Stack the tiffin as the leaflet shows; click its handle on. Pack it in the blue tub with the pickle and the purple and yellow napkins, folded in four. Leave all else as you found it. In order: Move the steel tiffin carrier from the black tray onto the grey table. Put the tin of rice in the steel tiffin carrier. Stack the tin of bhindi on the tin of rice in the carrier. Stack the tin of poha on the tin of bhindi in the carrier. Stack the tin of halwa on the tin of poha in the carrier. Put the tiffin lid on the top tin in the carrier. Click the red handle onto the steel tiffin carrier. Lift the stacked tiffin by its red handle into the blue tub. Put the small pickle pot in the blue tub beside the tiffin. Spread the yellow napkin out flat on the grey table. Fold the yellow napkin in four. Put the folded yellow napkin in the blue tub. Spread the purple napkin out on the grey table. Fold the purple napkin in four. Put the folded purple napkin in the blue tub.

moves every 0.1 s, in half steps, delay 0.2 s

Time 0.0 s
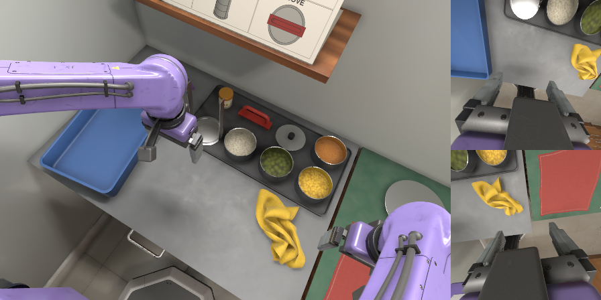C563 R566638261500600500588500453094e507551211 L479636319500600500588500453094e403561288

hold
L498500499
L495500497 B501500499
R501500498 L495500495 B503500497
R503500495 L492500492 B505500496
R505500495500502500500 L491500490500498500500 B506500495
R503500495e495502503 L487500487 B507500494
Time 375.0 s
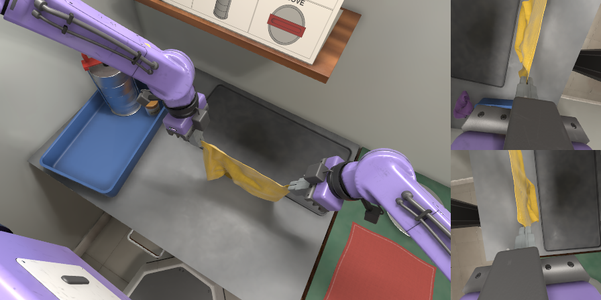C563 R546643298463591520547500588001e585570208 L490644327516598492453500412002e420533317

R479538462 L479536462e504504501
R479536462 L479536462497500497500e510502500
R480538460499500502500 L478536460e514502499
R480538460 L478538460498500499500
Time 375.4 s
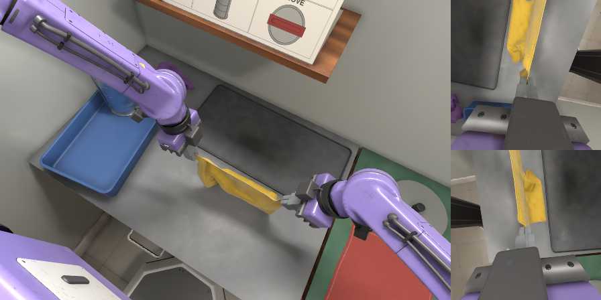C563 R542650290463591520547500588001e586572204 L486650320518598490453500412002e421534317

R481538461497500503500 L479540462496500499500
R479538462 L479540462
R479540464496500501500 L479538462496500499500
R479540462496500501500e503522485 L479538462496500499500
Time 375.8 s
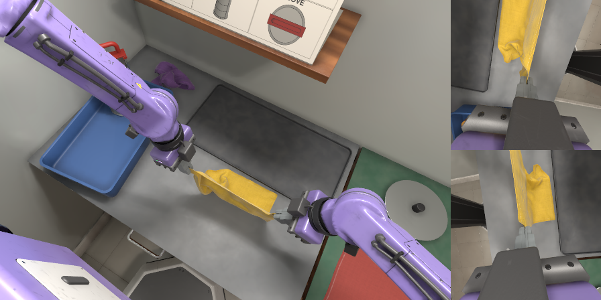C563 R538657284462590519547501588001e587575201 L483657314519598489453499412002e423534317

R479540462e503522485 L479538462496500499500
R481538461497500503500e503516485 L479540462496500499500
R481538461e501516487 L479538464496500499500
R481538463497500503500 L479538464496500499500
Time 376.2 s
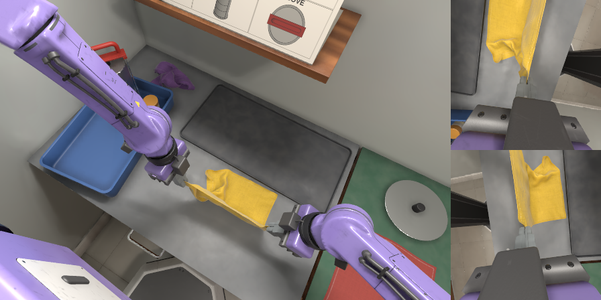C563 R535663278461591518547503588001e587578199 L479663307520597486453497412002e428536317

R479540462496500501500 L479540462494500499500
R479540464496500501500 L481540461
R479540462496500501500 L479540462496500501500
R479540462497500503500 L479538464496502501500
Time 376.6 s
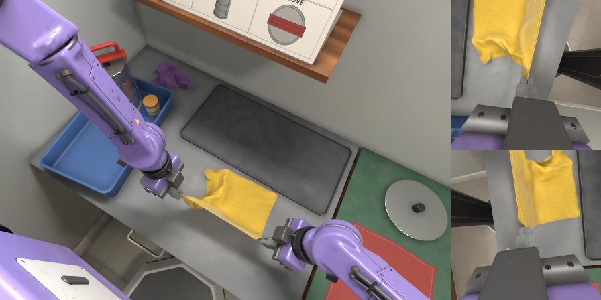C563 R532670272460590516547505588001e587580197 L476670301520597484453495412002e434538317

R481538461497500503500 L479538462
R481540461 L479538464497500503500
R479538462498500500500 L479538462
R479536464498500500500 L481536463
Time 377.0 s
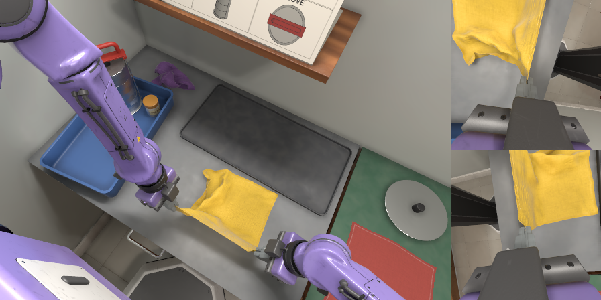C563 R528677265459590514547508588001e587582196 L473677295520596481453493412002e443542316

R482530469 L482530469
R488522476 L486522477
hold
L497506495
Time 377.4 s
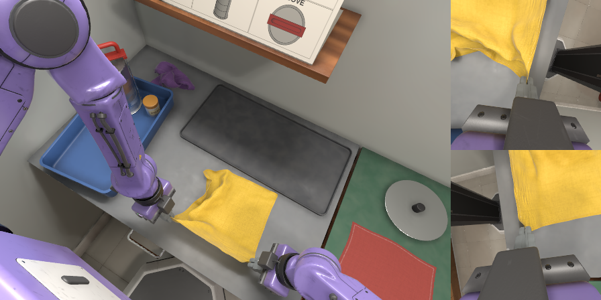C563 R525682260459590513547509588001e587585196 L470682290519596481454491412002e453546312

R498502499
hold
hold
hold
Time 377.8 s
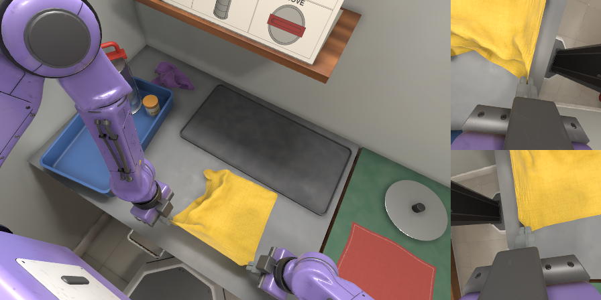C563 R524683258459590513547509588001e587585196 L469683288519596481454492412002e456547310

R500504498 L499504496
R499510494 L496510493
R496518491 L493518489500502498500
R495524487 L493524487
R494528485501500498500e499518496 L493528487
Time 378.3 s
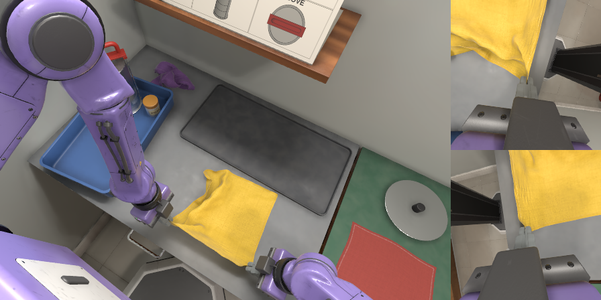C563 R524684258459590513547509588001e587586196 L469684287519596481453491412002e457548310

R494530485 L492530485500500498500
R492530485 L492530485
R492530485 L492530485501500496500e522536497
R493526487502502500500 L493526487e515532503
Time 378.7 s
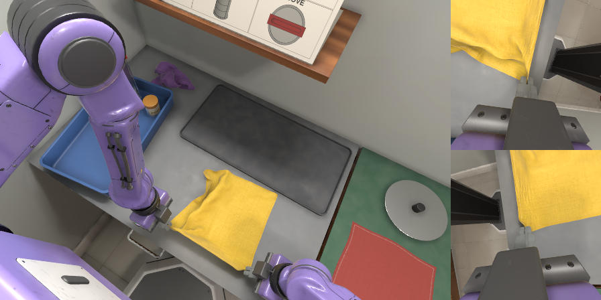C563 R523689255459590513547508588001e587588196 L468689285520596480453492412002e461553309

R496520491 L494520491e506528507
R497512495 L495512495
hold
hold
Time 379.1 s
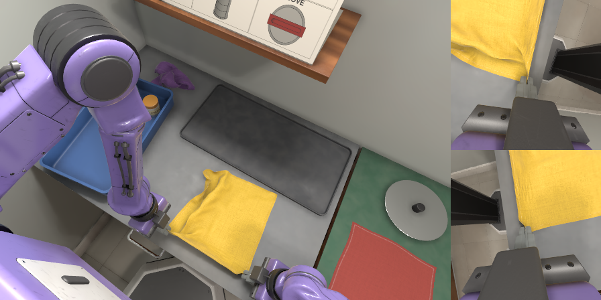C563 R522693254460590515547507588001e587590196 L467693283521596481453493412002e464558309

hold
L500498500500500500526
L498496500e492496508
L498494500e487494513
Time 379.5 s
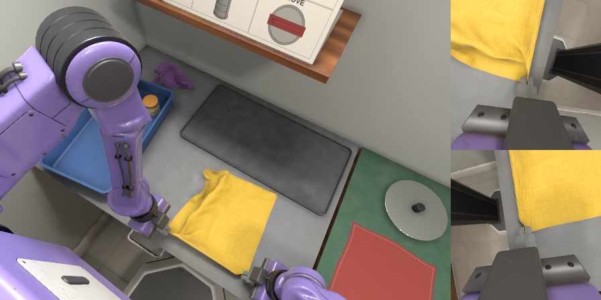C563 R522694253460590515548507588001e587591196 L467694283521596481453493412005e464559309

L496492501e485492514
R500500500 L496484501e485484508
L498476500
L500462500
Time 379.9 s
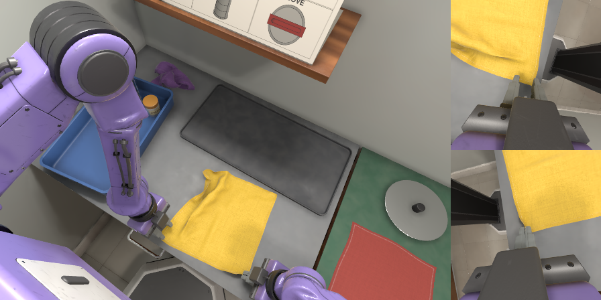C563 R522694253460590515548507588001e587591196 L466693283521596481453493412028e462558310

L500452500
L500446502
L505450503498502500497
L525466509498512499500
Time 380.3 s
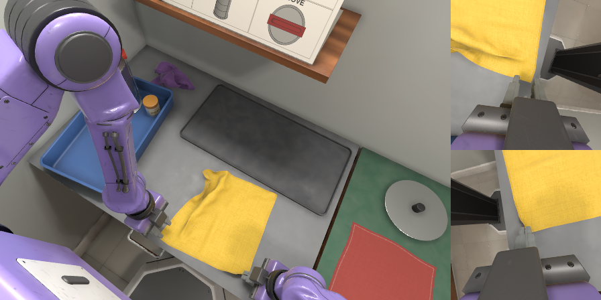C563 R522694253460590515548507588001e587591196 L466688283521596481453493412028e460553310

L548486511497522495500
L570504516496532493500
L580512516496538491500
L583516519496540491500
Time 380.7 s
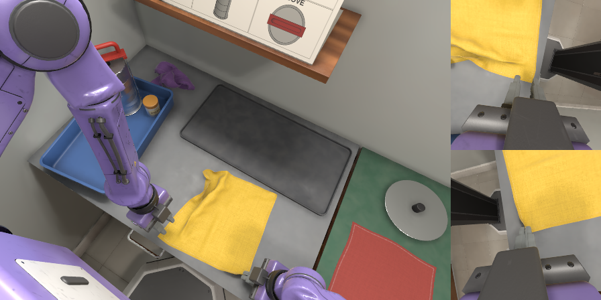C563 R522694253460590515548507588001e587591196 L470681285521595478446493416025e454546311

L583516519495538489500
L583516521495538489500
L583516521495538489500
L583516521496538491500
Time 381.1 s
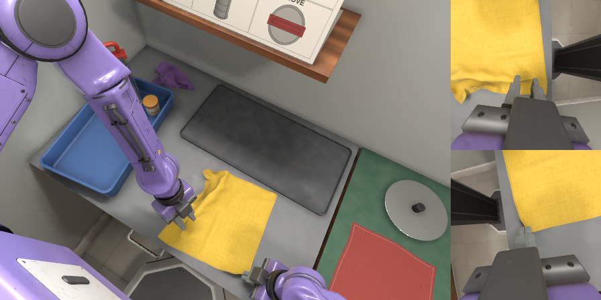C563 R522694253460590515548507588001e587591196 L482683287521594472431494428025e447553320

L581518520496538491500
L575518519498534490500
L562520518498530490500
L541524515498520492500
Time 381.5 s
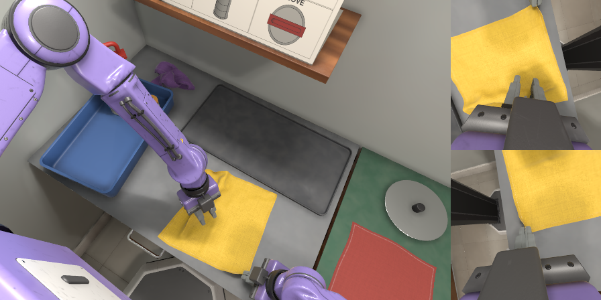C563 R522694253460590515548507588001e587591196 L498687291518592464415497448025e441567329

L520528514
L503532512
L496532511
L495532512
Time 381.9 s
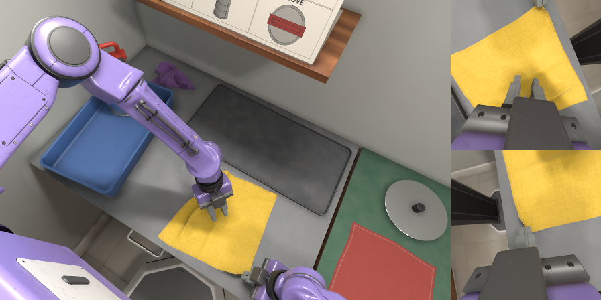C563 R522694253460590515548507588001e587591196 L504691294517591461409499458025e440578331

L493528512
L492520518
L487510524
L487504530
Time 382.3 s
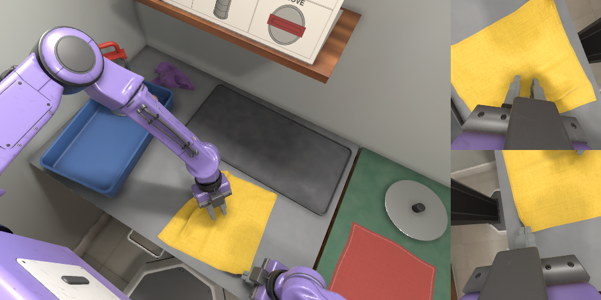C563 R522694253460590515548507588001e587591196 L504696296518591461409500458025e440583331

L485500532
L485500532
L485500532
L485500530
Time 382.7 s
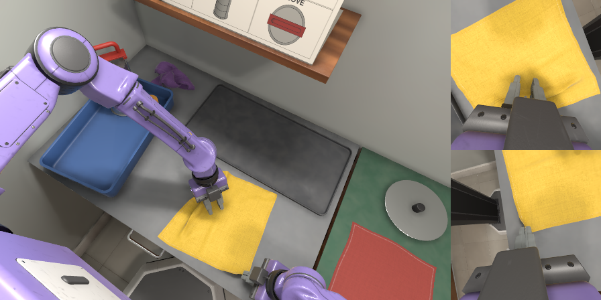C563 R522694253460590515548507588001e587591196 L502697300518591461409500458025e437584332

L485500532
L485500532
L485500532
L485500532
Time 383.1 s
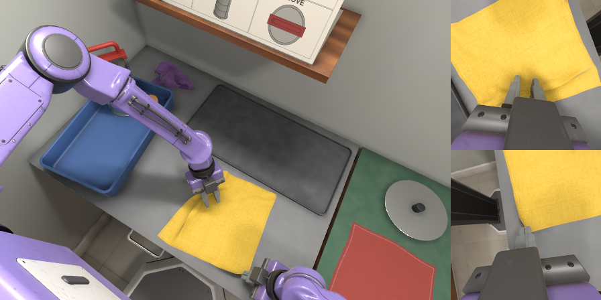C563 R522694253460590515548507588001e587591196 L499697306518591461409500458025e433585333

L485500530
L485500532
L485500532
L485500532
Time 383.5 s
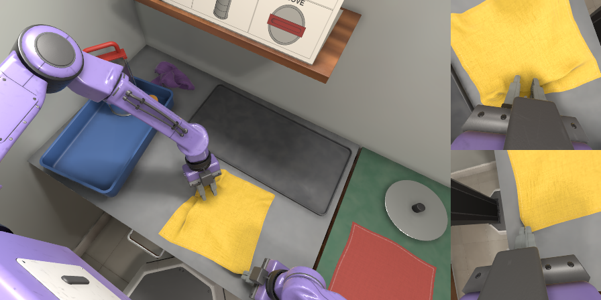C563 R522694253460590515548507588001e587591196 L496697311518591461409500458025e429586334

L485500532
L487500530
L485498532
L485500532
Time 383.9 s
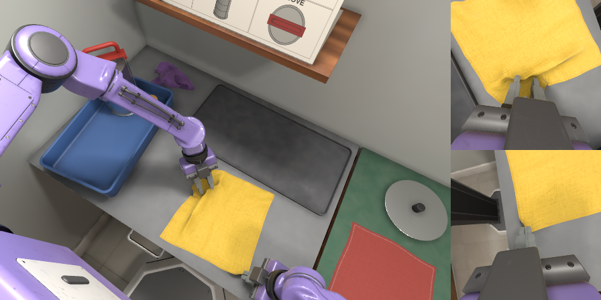C563 R522694253460590515548507588001e587591196 L494697316518591461409500458025e426586335

L485500532
L485500532
L485500532
L485500532
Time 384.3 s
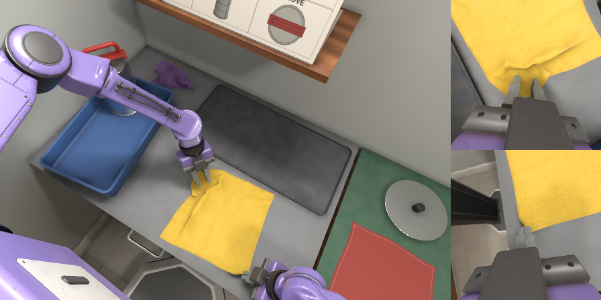C563 R522694253460590515548507588001e587591196 L491697321518591461409500458025e423587336

L485498530
L487494530
L488486528
L490474525
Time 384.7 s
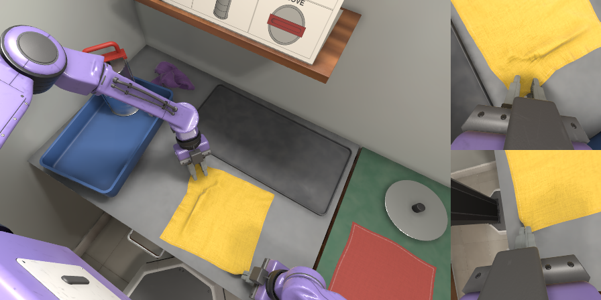C563 R522694253460590515548507588001e587591196 L489696327518591461409500458025e421588336

L491460523
L492456516
L495460512
L496476507
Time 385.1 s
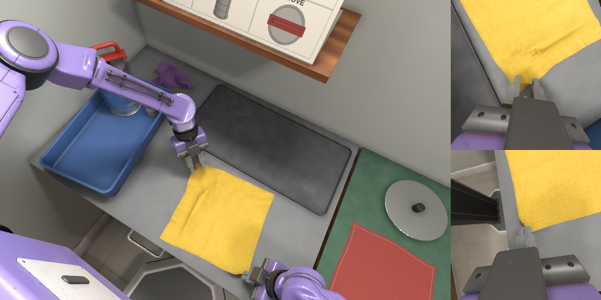C563 R522694253460590515548507588001e587591196 L487692331518591462409500458025e418586336

hold
hold
L500498500
hold
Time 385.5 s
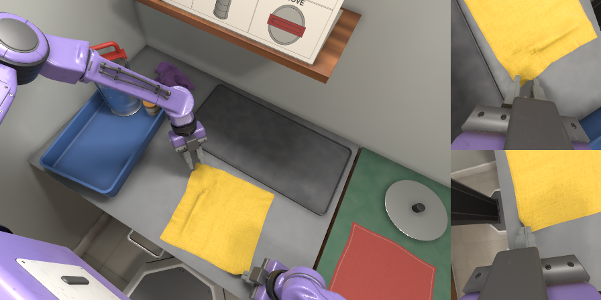C563 R522694253460590515548507588001e587591196 L486688332518591462409500458025e416582336

hold
R500498500500500500527 L499498494502496501521
R502498500 L495496489505492503500
R502496500 L493494481508484506500e496472499
R501494498 L492492475510480508500e500464498
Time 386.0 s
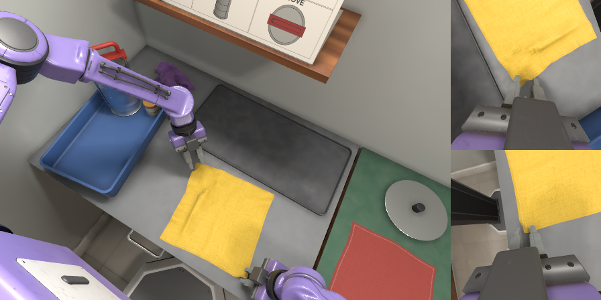C563 R522694253460590515548507588028e587591196 L486688332518591462410500457040e416582336

R503488497 L492490473512478507500
R505480497 L491488471513478509500
R509468496 L489490472513478509500
R511458495500500500503 L489488472513478509500
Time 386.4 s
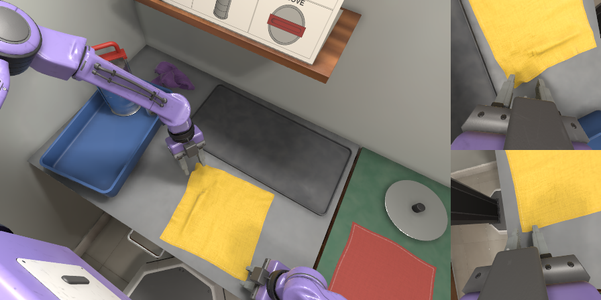C563 R523693253460590515547507588028e587590195 L485687329518593468414499449046e416577336

R513450495 L489490472513478509500
R512452499500498498515 L489488472513478509500
R512466516496498491500 L489492472513476509500
R514482540494496483500 L489494472513476509500
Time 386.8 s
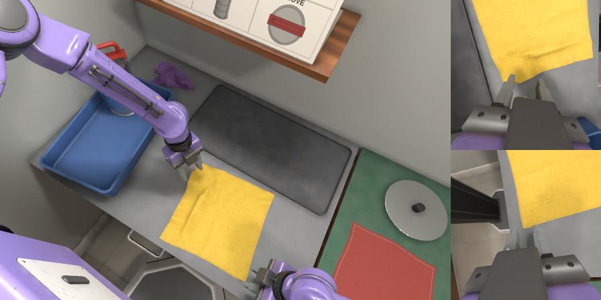C563 R525685252460590515548507588044e587587190 L484685323516596479423499437046e421567334

R515498562490496474500 L489498472511476510500
R516506576489496470500e496486622 L490502474509478512500
R515510581490496467500 L489504472509478512500
R516510583490496467500 L487504470509478512500
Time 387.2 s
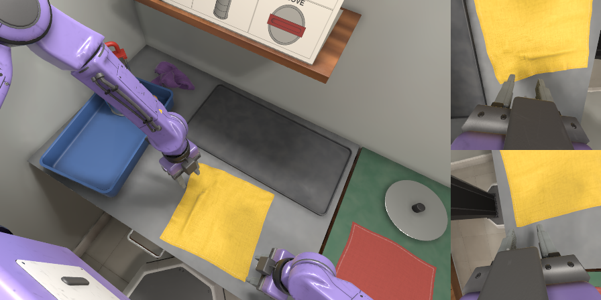C563 R527682257467594512546506588046e587584196 L482684319514598486431500428046e432557329

R515510581490494467500 L488502468509476512500
R515510581490496467500 L488502468509476512500
R513508571491496471500e458492600 L488504468507476513500
R511506561494496475500e461500579 L489504470507478513500
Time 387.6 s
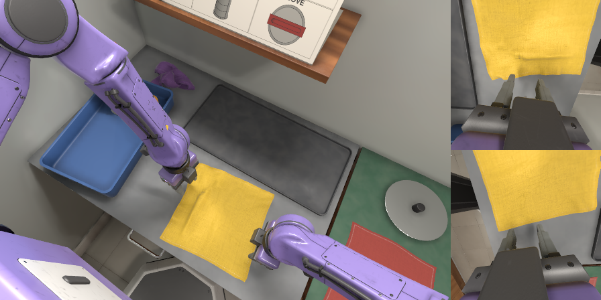C563 R530684272487599504545503589046e584581217 L480684313508599494443499418046e446551320

R505502538e478500544 L490504474507480511500
L491504478506484509500
R501500504 L494502485505490505500
hold
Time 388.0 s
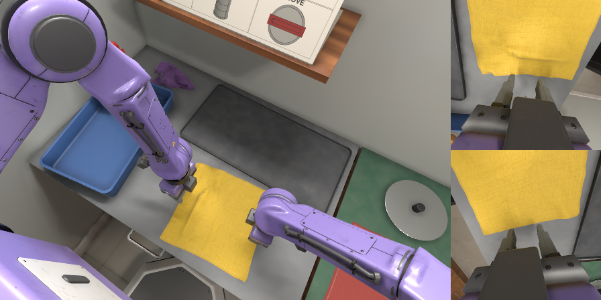C563 R531685282499600500543500590046e578581232 L478685309502600498453499412046e457548309

hold
hold
hold
R500502500 L500502500
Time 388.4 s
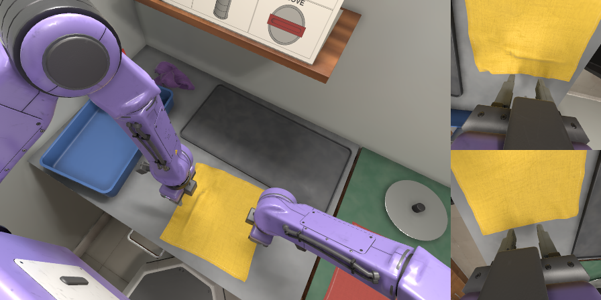C563 R531686282500600500543500590046e577580233 L478685307500600500456500410046e462548305

R500506500 L502506500
R500514502500500498500 L502514500
R500522502 L504520499
R501528504 L504528501
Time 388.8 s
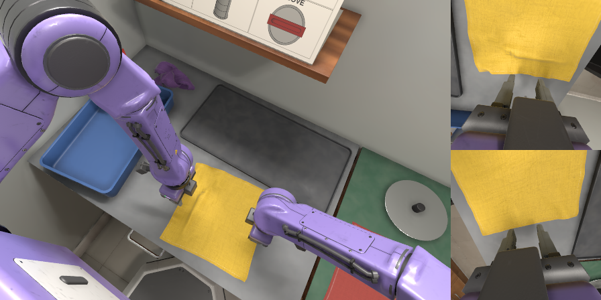C563 R531686282500600500543500590046e577581233 L478686307500600500456500410046e462548305

R500532502 L504532501
R499536502 L506536501500498500500
R499536504 L506536501
R499534504 L506534499
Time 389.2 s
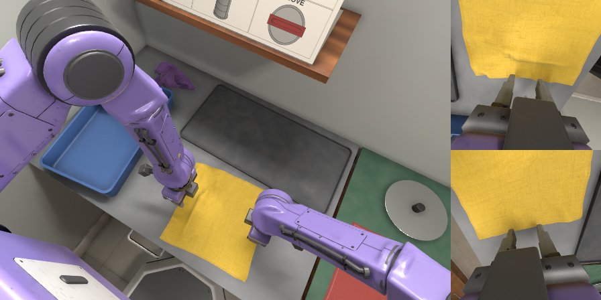C563 R531691282501600500543500590046e576583235 L479691307500600500456500410046e464552305

R499528504e495526505 L504530499
R499520502e497522503 L502522500
R499514502e500512500 L502514501
hold
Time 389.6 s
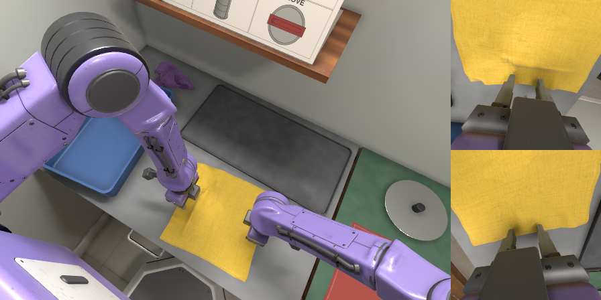C563 R531696283501600500543500590046e575586236 L480696307500600500457500410046e467558305

R500504500 L500504500
hold
hold
hold
hold
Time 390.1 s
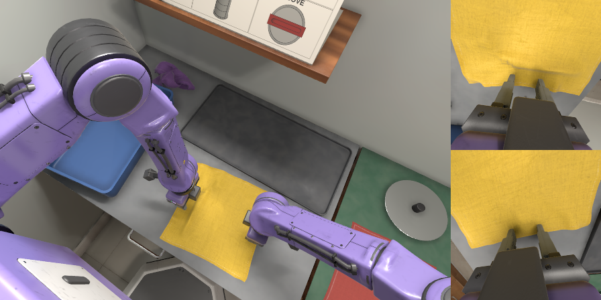C563 R531698283501600500543500590046e575588237 L480698307500600500457500410046e468559305

R500502500 L500502500
R500504500 L500504500
R500506500 L500506500
R500508500 L500506500
R500508500 L500506500
R500508500500500500494 L500504500500500500493
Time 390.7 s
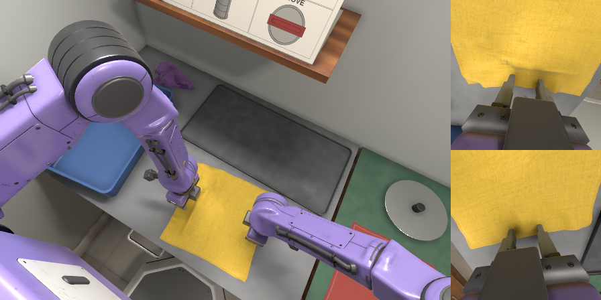C563 R531698283501600500543500590046e574589237 L480698307500600500457500410046e468560305

R498506500 L498504500
R498508500500500500493 L498504500500500500493
R498506500500500500493 L497506503
R496506501 L497504503498500500495
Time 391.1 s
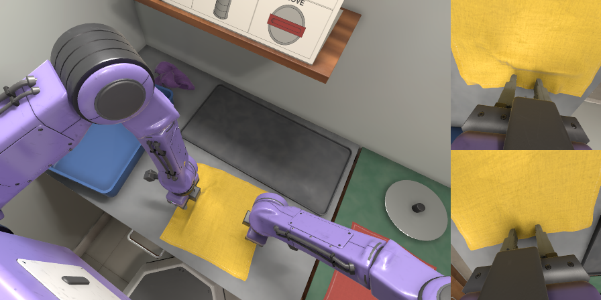C563 R531699283501600500543500590040e574589237 L480699307500600500457500410039e468561305

R496506501500500500493 L495504503
R497506503 L495504503500500500493
R497506503500500500494 L495506503
L495506503500500500495
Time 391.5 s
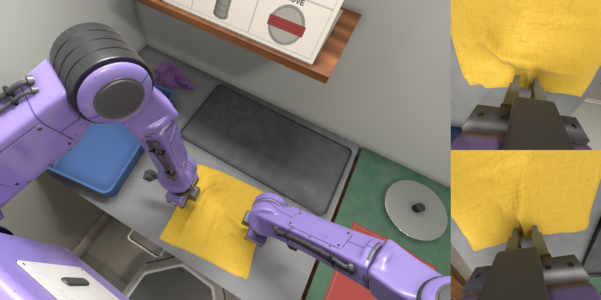C563 R530699283501600500543500590026e574589238 L479699307500600499457500410027e468561305

R496506501500500500494 L495504503
L495504503498500500494
R497506503500500500494 L495506503
R497504503 L495506503500500502497
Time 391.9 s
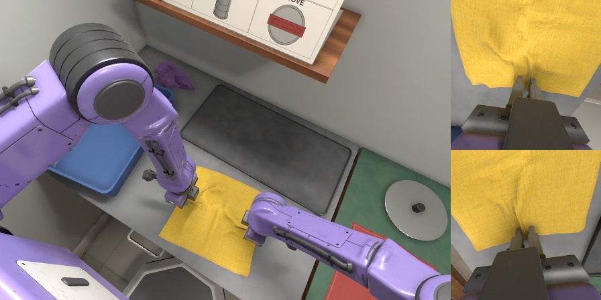C563 R530699283501600500543500590015e574589238 L479699308500600500457500410015e468561305

R497506503500500500497 L495506503
R497506503 L495504505500500500497
R497506503498500500497 L495504505
R495506503 L493506506
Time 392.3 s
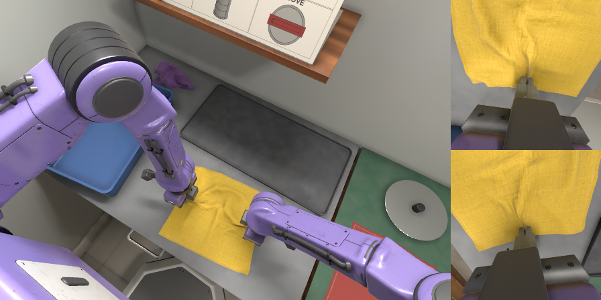C563 R529699284501600500543500590002e573589238 L478699308500600500457500410003e468561305

hold
L495504503
R498506500
hold
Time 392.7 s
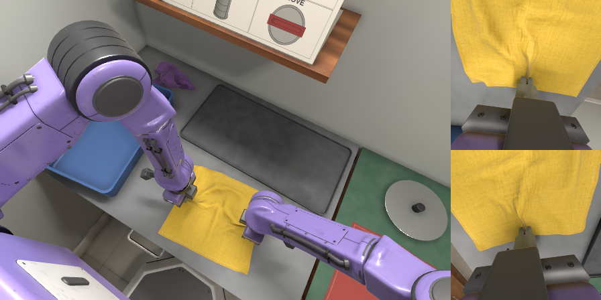C563 R529699284501600500543500590002e573589239 L477699308500600500457500410002e467561306

hold
R498498500 L496498501
R498488499500500502500 L496488501
R499474496 L496474499500500502500
R501460494 L495460497
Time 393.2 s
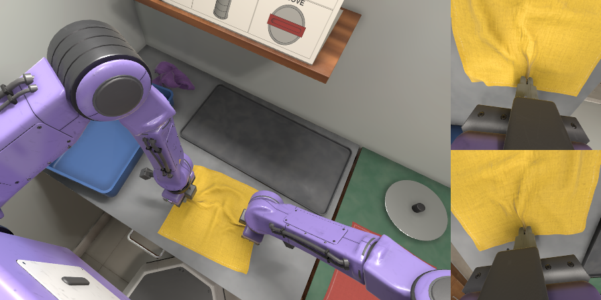C563 R529699284501600499543500590002e573589239 L477699309500600499457500410002e467561306

R500454490 L494454493
R497452488 L492452492
R497454488e512474481 L492454492
R498454490500500500500e512472481 L492454494
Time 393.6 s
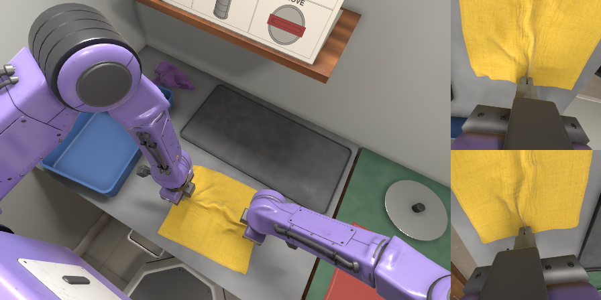C563 R529693283500600500543500590002e574585238 L476693308500600500457500410002e465555305

R496454491e510470483 L494454491
R498452490e507468486 L493454489
R495452487e510470481 L493454489
R495454487e506470484 L493454489
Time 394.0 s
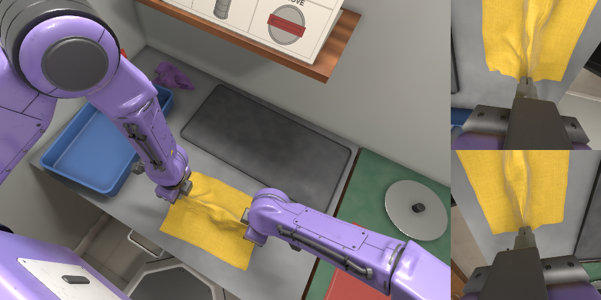C563 R528686282500600500543500590002e576580235 L475686307500600500457500410002e462548304

R495454489e506470484 L493454489
R495454489 L493452489
R495452489 L493452489
R495454489 L491454490
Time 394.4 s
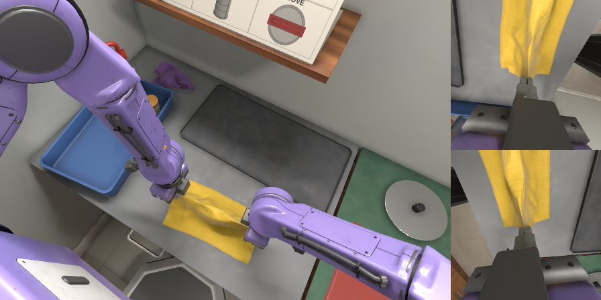C563 R527677279500600500543500590002e577575232 L474677305500600500457500410002e457541303

R495454487 L493454489
R493454487 L493456489
R496460491 L493460489
R496470493e505484485 L496470491
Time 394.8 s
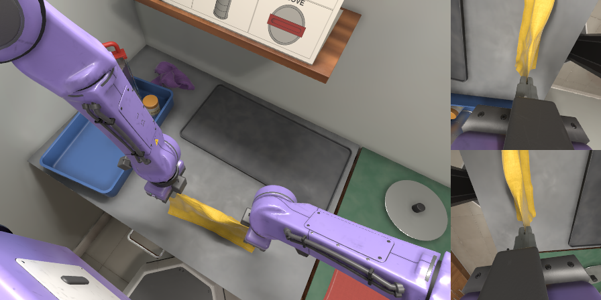C563 R527669277500600500543500590002e578570229 L473669303500600500457500410002e451534302

R499482496e502496491 L497482495
L500492498
hold
hold
